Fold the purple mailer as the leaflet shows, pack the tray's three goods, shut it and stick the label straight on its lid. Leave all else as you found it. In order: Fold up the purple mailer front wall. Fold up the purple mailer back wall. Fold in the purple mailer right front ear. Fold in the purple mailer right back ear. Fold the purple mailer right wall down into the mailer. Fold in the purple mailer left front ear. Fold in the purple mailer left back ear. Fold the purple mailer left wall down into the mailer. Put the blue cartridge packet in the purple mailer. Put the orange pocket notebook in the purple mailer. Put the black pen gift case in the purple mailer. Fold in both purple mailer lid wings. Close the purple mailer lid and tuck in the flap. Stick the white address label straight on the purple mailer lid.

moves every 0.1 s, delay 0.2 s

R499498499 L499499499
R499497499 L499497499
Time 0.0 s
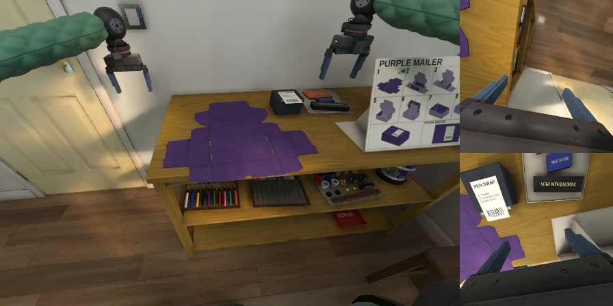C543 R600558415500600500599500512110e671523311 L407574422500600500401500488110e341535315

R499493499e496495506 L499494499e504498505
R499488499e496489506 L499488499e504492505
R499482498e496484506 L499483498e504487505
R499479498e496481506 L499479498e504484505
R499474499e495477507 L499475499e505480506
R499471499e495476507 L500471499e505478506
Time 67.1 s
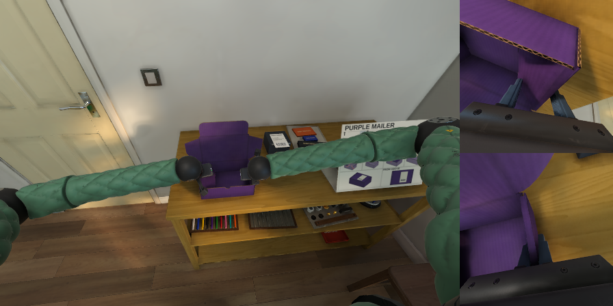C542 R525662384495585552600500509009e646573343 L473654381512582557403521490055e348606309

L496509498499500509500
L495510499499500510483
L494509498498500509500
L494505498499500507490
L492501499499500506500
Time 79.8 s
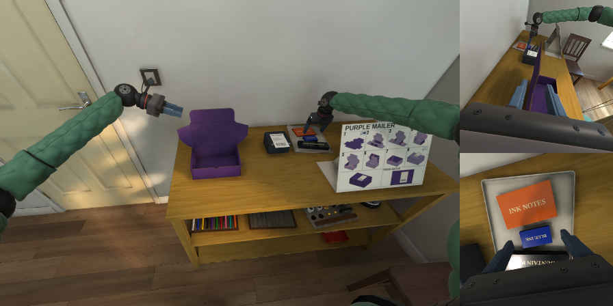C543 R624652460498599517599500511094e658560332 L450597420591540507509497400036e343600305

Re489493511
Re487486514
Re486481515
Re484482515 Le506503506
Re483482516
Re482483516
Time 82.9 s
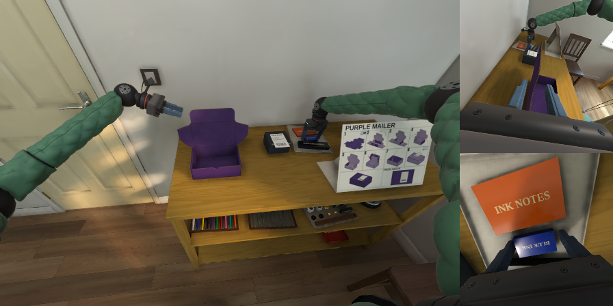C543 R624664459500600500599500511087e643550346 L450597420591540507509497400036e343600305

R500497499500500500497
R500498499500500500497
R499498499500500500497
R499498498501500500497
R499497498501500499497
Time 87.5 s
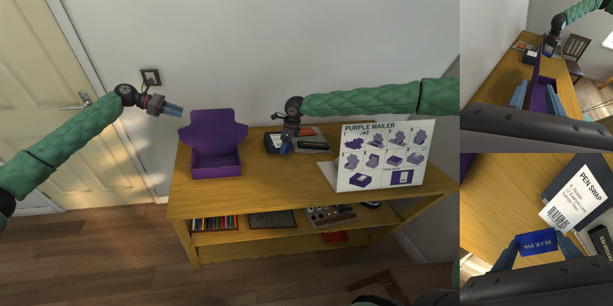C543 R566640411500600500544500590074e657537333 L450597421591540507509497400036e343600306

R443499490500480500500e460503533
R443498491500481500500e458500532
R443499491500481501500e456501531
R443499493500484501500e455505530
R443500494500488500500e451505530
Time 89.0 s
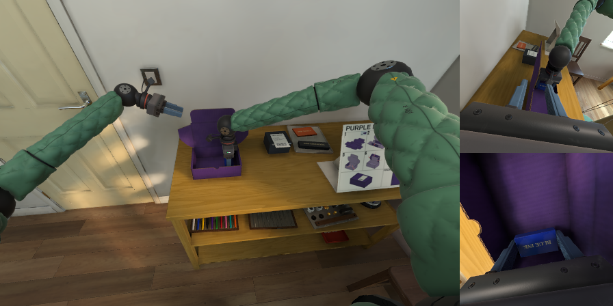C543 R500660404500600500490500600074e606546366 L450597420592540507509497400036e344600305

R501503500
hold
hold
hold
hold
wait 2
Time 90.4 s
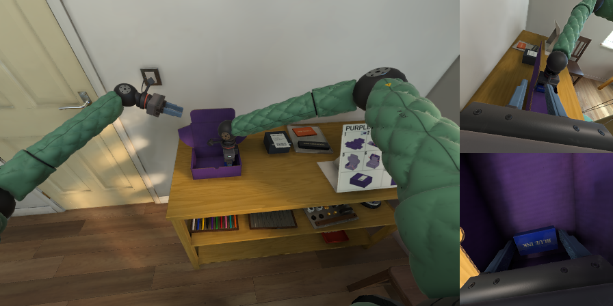C543 R500664404500600500490500600088e606549366 L450597420592540507509497400036e343600305

R495471499e495487501
R492461499e494484501
R495454499e499482499
R504456499500500500508e507484496
R520467500e518488492
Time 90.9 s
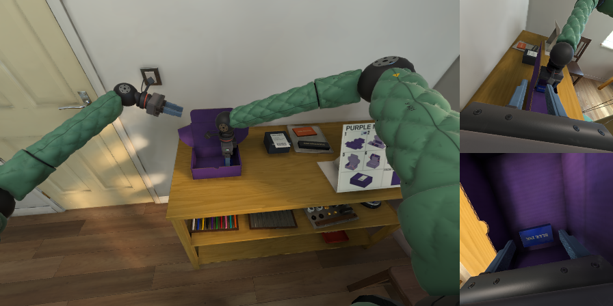C543 R498649404500600500490500600088e607540365 L450597420592539507509497400036e344600305

R536480502e526494489
R548493503e533501486
R554498503500500500505e536505484
R556501502500500499500e535506483
R555500503e534506482
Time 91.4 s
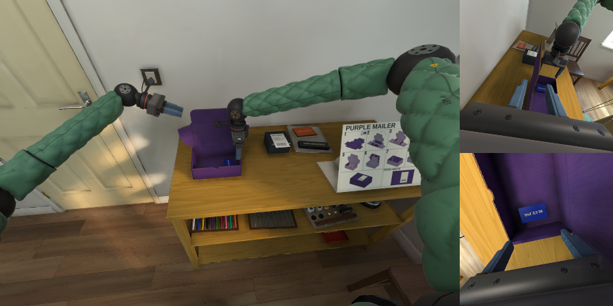C543 R513640405500600500490500600101e619535360 L450597420592540507509497400036e344600305

R555500505e533506481
R554500507500500499500e529505482
R550500514500500498500e520505487
R546499522500500497500e512505492
R543499530500499497500e505505497
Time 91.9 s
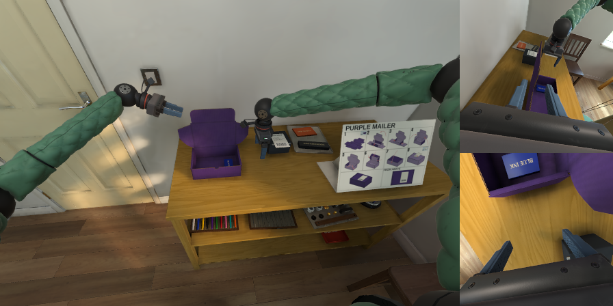C543 R542641409502600500490500600101e641536347 L450597421592540507509497400036e343600305

R541499536501499496500e500506501
R538498537501499496500e495506505
R539497538501500496500e492505507
R539497537501499496500e491506508
R538497537501499496500e489506509
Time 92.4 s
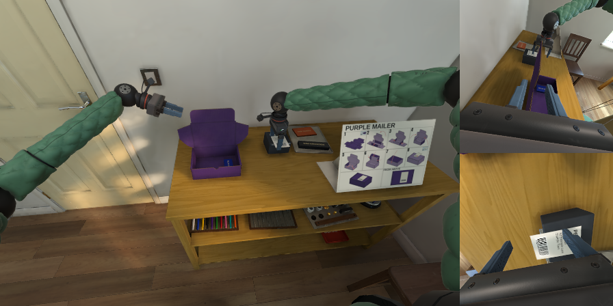C543 R564641427508600500489500599101e644537344 L450597421592540507509497400036e343600305

R539498538501499496500e487508511
R539499538501499495500e484509513
R538500537501499495500e483511514
R538501538501499495500e479510516
R538501538501499496500
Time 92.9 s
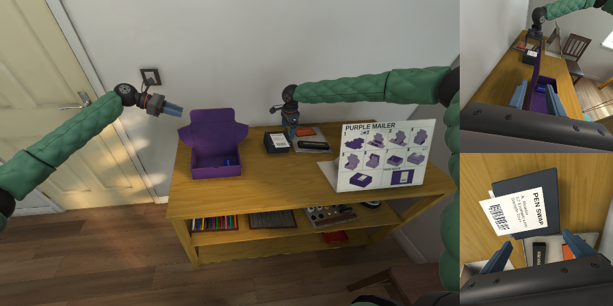C543 R584641447515599501487501599101e641538347 L450597420591540507509497400036e343600305

R538501538502499495500
R538502536502499495500
R538503537502499495500e470518521
R535510534501499495500
R528515530501499495500
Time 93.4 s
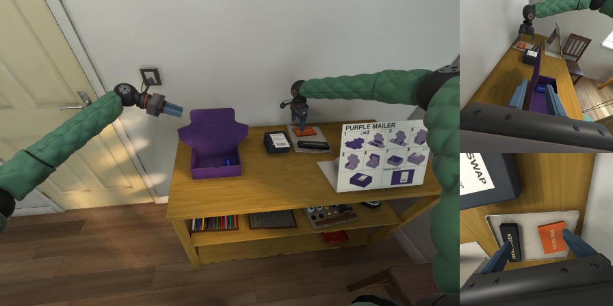C543 R604643467522597503486501599101e634543352 L450597420591540507509497400036e343600305

R521518520501499495500
R514514513502499496500
R506507505
R502501500501500499500
hold
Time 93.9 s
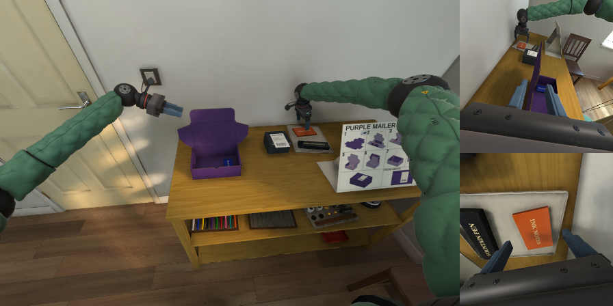C543 R615651477528596504484500599101e626551357 L450597420591540507509497400036e343600305

hold
hold
hold
R499498499
R498498499
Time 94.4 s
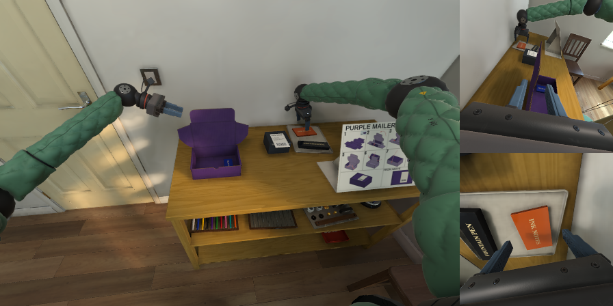C543 R615651477529596504484500599101e626551357 L450597420592540507509497400036e343600305

hold
hold
hold
R499506498500500500497
R499514498
R499523497e480522510
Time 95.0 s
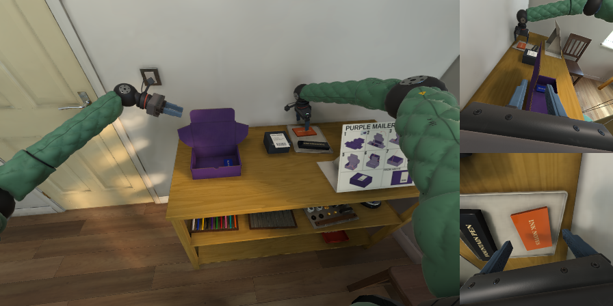C543 R614652477529596504484500599099e625552358 L450597420592540507509497400036e343600305

R499524498
R499520498
R499511499
R500503498
hold
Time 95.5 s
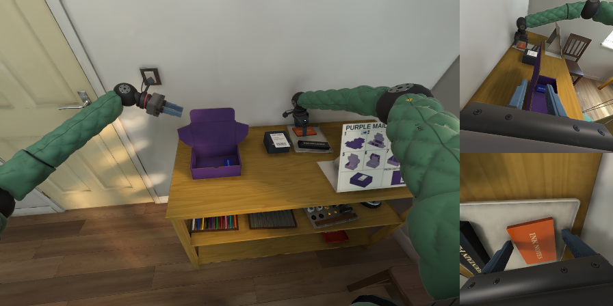C543 R614662477529596504484500599098e622557359 L450596420592540507509497400036e343600305

hold
R500498499500500500497
hold
R500498499500500500497
hold
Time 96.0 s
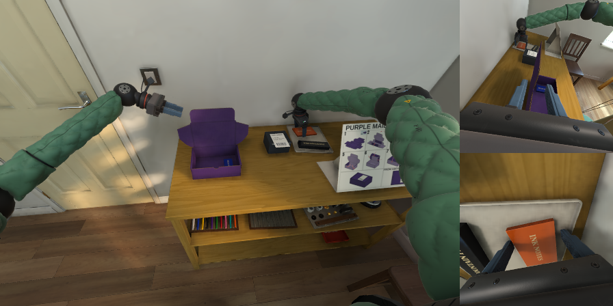C543 R614663477528596504484500599095e622558359 L450596420592540507509497400036e343600305

R500497498500500500497
hold
R500498498500500499497
hold
R500498499500500500497
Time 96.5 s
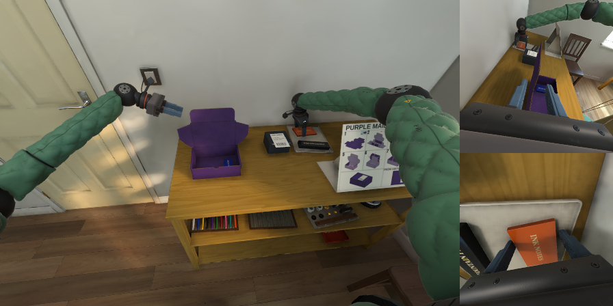C543 R614663477529596504484500599086e622558359 L450596420592540507509497400036e343600305

hold
R500498498500500500497
hold
R499497498500500500497
R500494499
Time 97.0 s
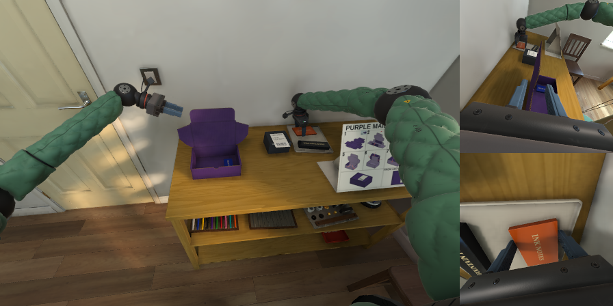C543 R614663477529596504484501599082e622558359 L450596420592540507509497400036e343600305

R500490499
R500484499
R499481498
R499482498
R499487498
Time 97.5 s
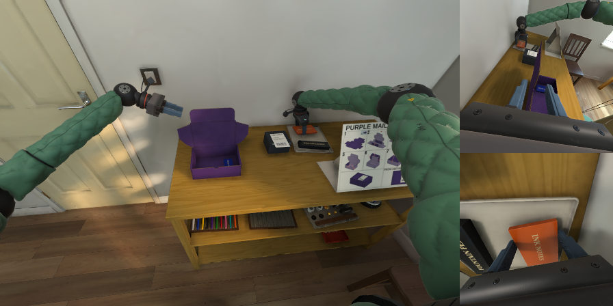C543 R614659476529596504484501599082e623556358 L450596420592540507509497400036e343600305

R500493499
R500496499
hold
hold
hold
hold
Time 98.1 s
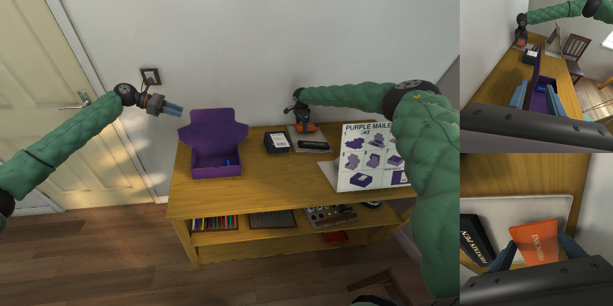C543 R614655476529596504484501599082e624554358 L450596420592540507509497400036e343600305

R500497498
R500496498
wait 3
R498490496e489502505
R496481491e495494503 Le506501506
R490471481e505486498
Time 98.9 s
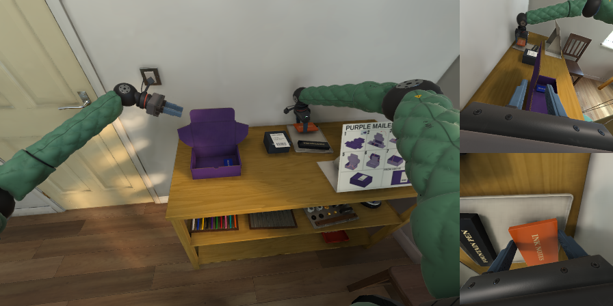C543 R614655476529596504484501599082e625553357 L450596420592540507509497400036e343599305

R484469470500501500500e513481491
R477472461e519485487
R475481454500501500500e521497487
R473490453
R472494451500501500500
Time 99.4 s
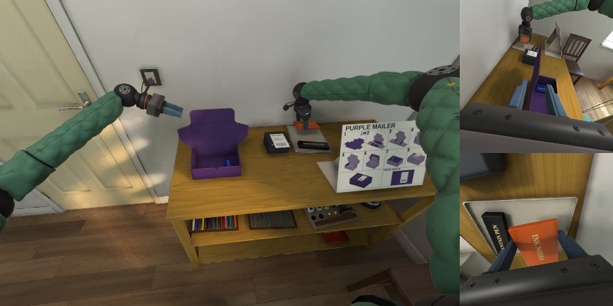C543 R607644465528596504485500599082e635543351 L450597420592540507509497400036e343599305

R470496449
R471496449499501500500e507495494
R470497448499501500500
R470496448
R471497449499501500500
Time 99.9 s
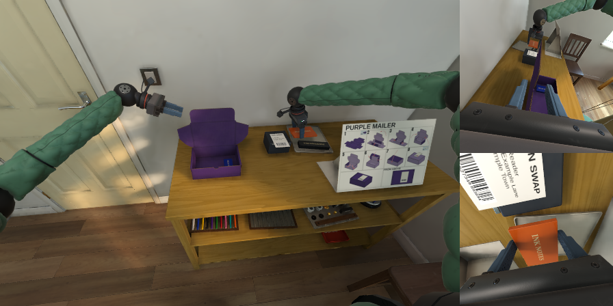C543 R592641439529596504486500599082e648538341 L450596420592540507509497400036e342599305

R470497450e500498500
R468497453499501500500e495497504
R464497458e489497509
R456499469
R449499481500501500500
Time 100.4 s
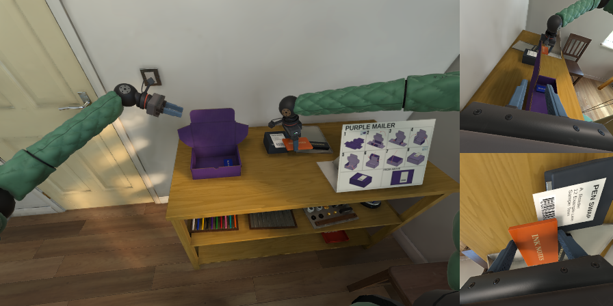C543 R576640414529596504487500599082e651536339 L450597421592540507509497400036e343600306

R445499490e461502531
R444499494499501500500e455501533
R442498495500501500500e454504532
R443499494500501500500e453505530
R442499493500501500500e451506529
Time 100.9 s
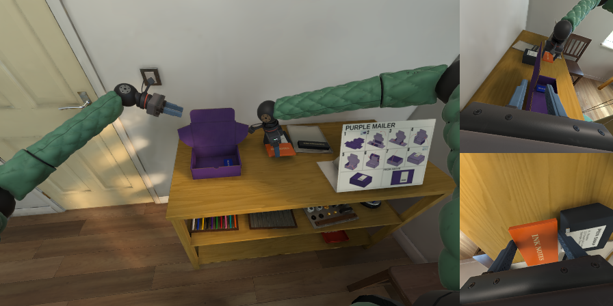C543 R550640407529596503489501599082e634535351 L450597421592540507509497400036e343599305

R443498495e450506527
R443499495e449507525
R444500495e448508523
R445500495e450509520
R444499496e447510519
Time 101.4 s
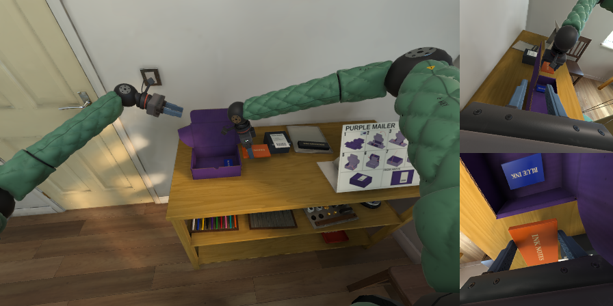C543 R521641405530596502490501599082e611536363 L450597420592540507509497400036e343600305

R443499495e446510517
R444499495e445512515
R444500495e444513513
R447502495e446512510
R454509496e450518508
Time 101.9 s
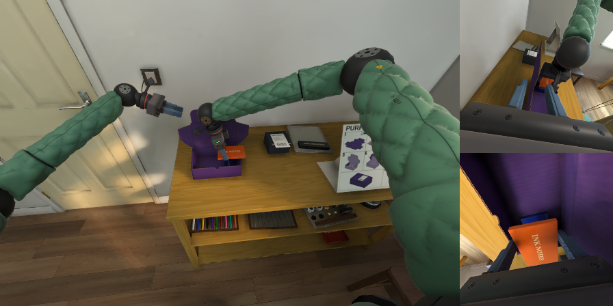C543 R491641403530595502490501600082e586539371 L450597420592539507509497400036e344599305

R462519496500501501500e457523506
R478530497e469527504
R490536498
R497536498
R500528500501500500500
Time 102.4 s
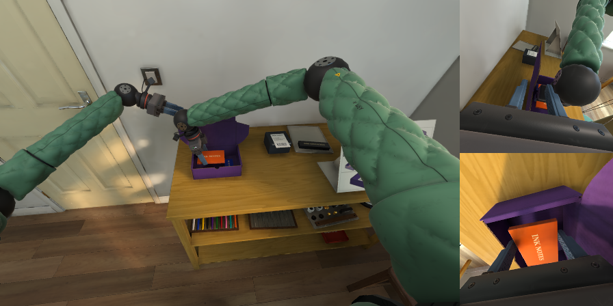C543 R472650401529596502491501600082e569548374 L451596420592539507509497400036e344599306

R501518499
R501510499501500500513
R501503499
R501500499
hold
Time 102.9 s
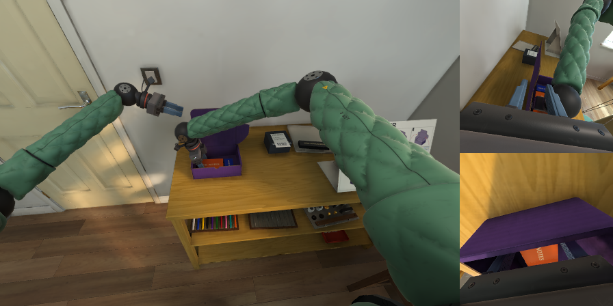C543 R472662401529596503491500600092e567554374 L451596420592540507509497400036e344599305

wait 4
R502499500
hold
hold
hold
R502492499e496499500
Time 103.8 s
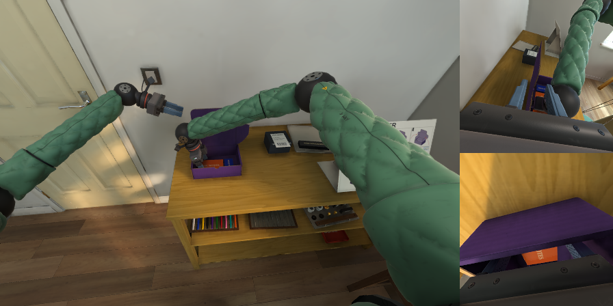C543 R472662402529596503491500600095e567554374 L451596420592540507509497400036e344599305

R503484499
R506470500
R510461499500500500497
R514454501e514477498
R518457500499500500497e516477497
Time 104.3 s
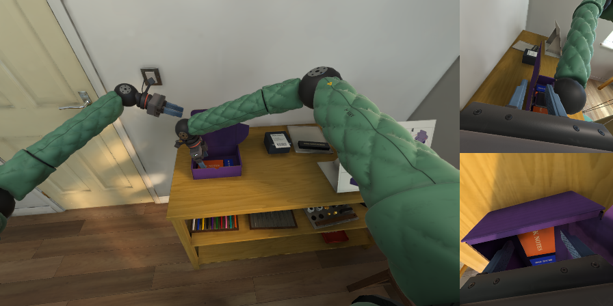C543 R474653402529596503491500600094e571548373 L451597420592539507509497400036e344599305

R528468501499500500497
R541484502500500500497
R552494503500500500497e539499494
R556499503500500500497e542500492
R556500503500501500497e540502491
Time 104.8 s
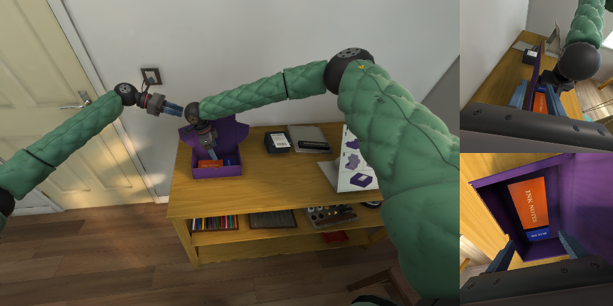C543 R490640403529596503491500600086e588538370 L451596420592540507509497400036e344599306

R557501502500501499497e541502489
R556500503500500499497e539503488
R556500503500500500497e540502486
R557500504500501500497e541503484
R557499505500501500497e537504484
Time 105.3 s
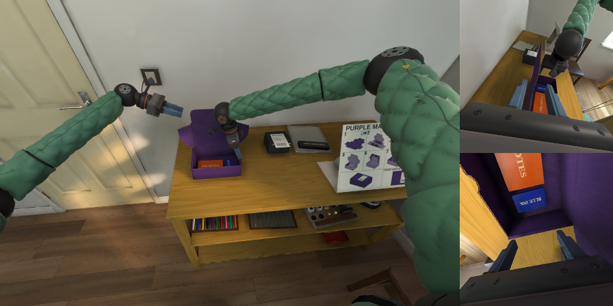C543 R519641405529596502491500600079e612537363 L450597420592540507509497400036e343599305

R557499507500502499497e536504483
R555498507500502499497e531504484
R555499508500503499497e530503483
R556498509500503499497e528503483
R555498509500503499497e526503483
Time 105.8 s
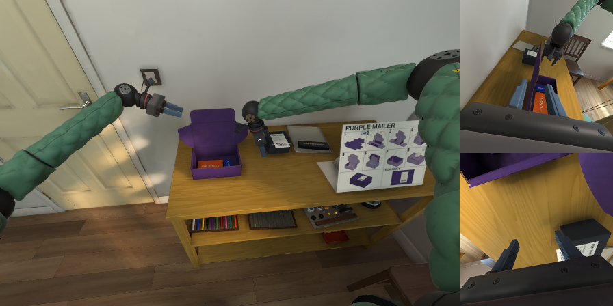C543 R547641409530595501495500600071e633536352 L450597420592540507509497400036e343599305

R554498510500503499497e525504483
R554498513500503499497e521505485
R553499516500503499497e518506487
R549501521500503499500e510507493
R548501526500503499500e506507496
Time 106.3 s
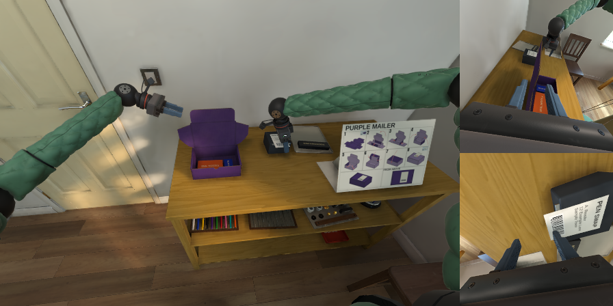C543 R575641415531595499500501600064e648537341 L450597421592540507509497400036e343600305

R545501528500503499500e501508500
R547501530501503499500e499508502
R546502529501503499500e497509504
R545503529501503498500e494510507
R542509526500503498500e491514510
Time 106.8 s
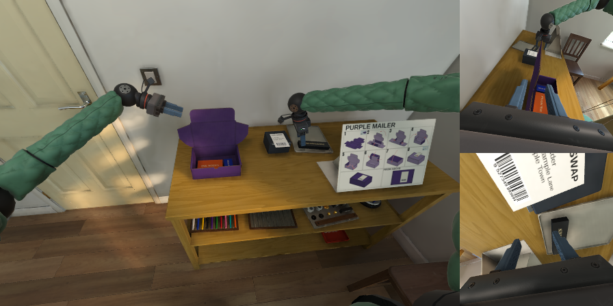C543 R597642429532595498505501600064e652538338 L450597421591540507509497400036e343599305

R536515523500503499500e488514512
R528517517501503499500
R516514511
R507507505
hold
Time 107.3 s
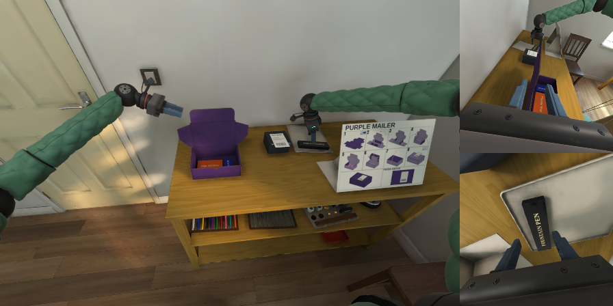C543 R616650441534594496511501599064e651544339 L450597420591540507509497400036e342599305

hold
hold
R500498498
R499498498
hold
hold
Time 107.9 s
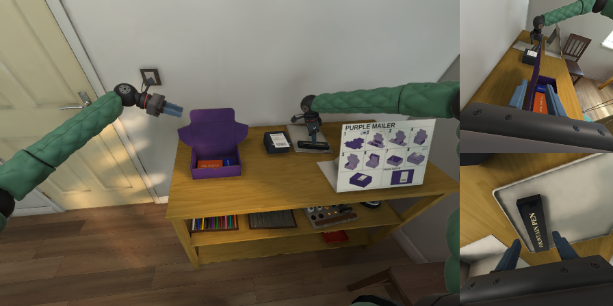C543 R617651441534594496511500599064e651544339 L450597420591540507509497400036e343599305

hold
R499498498e488500511
Re484490513
Re479482516
Re477479516
Re475480517
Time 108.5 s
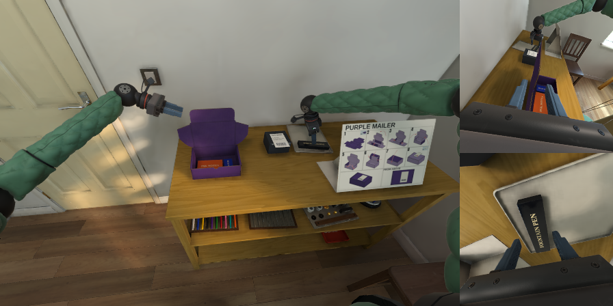C543 R617651441534594496510500599064e648539341 L450597420591540507509497400036e342599305

R499497499e475482516
Re473482517
Re475486515
R500497499
hold
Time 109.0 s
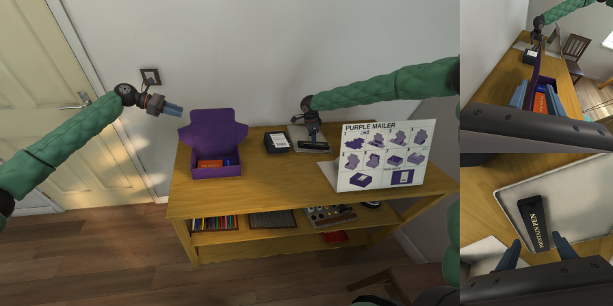C543 R617651441534594496510500599064e639526345 L450597420592540507509497400036e343599305

hold
R500499499500500500497
R500505500e495518508
R500511501500501500500e498528508
R501519501e499535508
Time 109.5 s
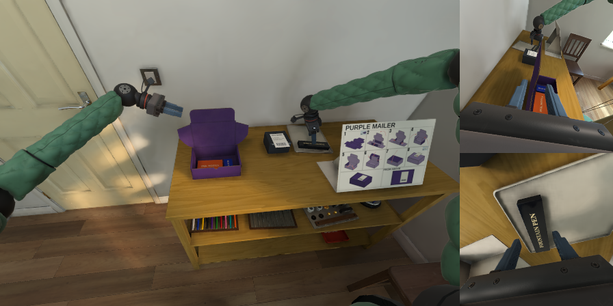C543 R617651441534594496510500599061e639526346 L450597420591540507509497400036e343599305

R502521502e499536507
R501518500e497530507
R500510499e496522506
R499502499e494516507
hold
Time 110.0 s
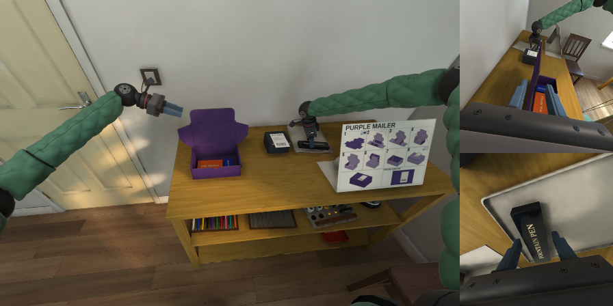C543 R617661442534594496511500599061e642538346 L450597420591540507509497400036e342599305

hold
R499497499500500500497
R499498499
hold
R499498499500500500497
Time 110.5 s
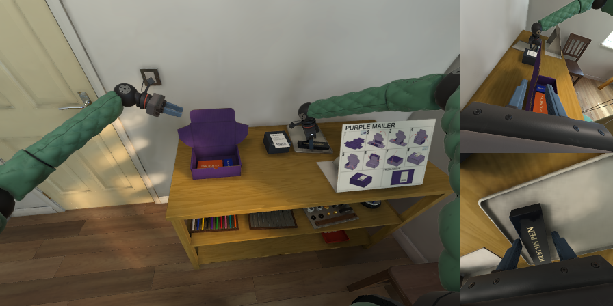C543 R617661442534594496511500599059e642540346 L450597420591540507509497400036e343599305

hold
R500498499500500500497
hold
R500498498500500499497
hold
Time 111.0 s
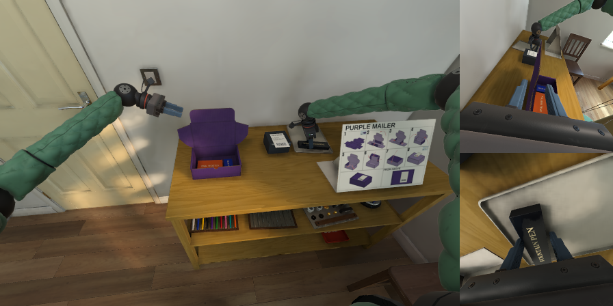C543 R617661442534594495511501599052e642540346 L450597420591540507509497400036e343599305

R499497499500500500497
hold
R500498499501500500497
hold
R500498499500500500497
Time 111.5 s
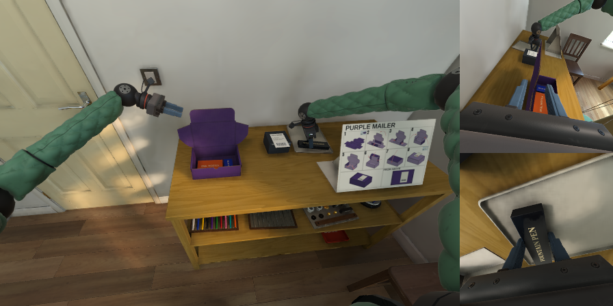C543 R617661442534594495511501599046e642540346 L450597420591540507509497400036e343599305

R499497499
R499494499
R499490499e497508503
R500485499e503513499
R500482498e505513497
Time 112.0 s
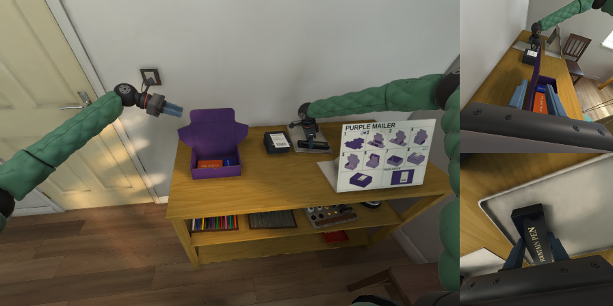C543 R617660442534594496511501599045e643540345 L450597420591540507509497400036e343599305

R500483498e502513500
R500487498e499511502
hold
R499496499
hold
